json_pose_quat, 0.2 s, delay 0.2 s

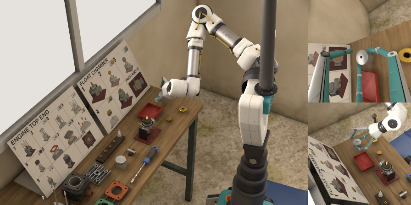R 538 -234 69, 46 -57 -68, -42 53 -73, 54, tips 0 -32 199, 30 16 200, -30 16 200. Camera -106 1427 1544, 29 -70 -65, -93 -38 -1
{"arm": {"position": [0.538, -0.234, 0.069], "rotation": [0.132, -0.302, 0.866, -0.377], "gripper": 0.054, "thumb": [0.000, -0.032, 0.199], "index": [0.030, 0.016, 0.200], "middle": [-0.030, 0.016, 0.200]}}

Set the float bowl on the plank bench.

{"arm": {"position": [0.538, -0.264, 0.037], "rotation": [0.124, -0.285, 0.872, -0.379], "gripper": 0.040, "index": [0.020, 0.014, 0.198], "middle": [-0.021, 0.015, 0.198]}}
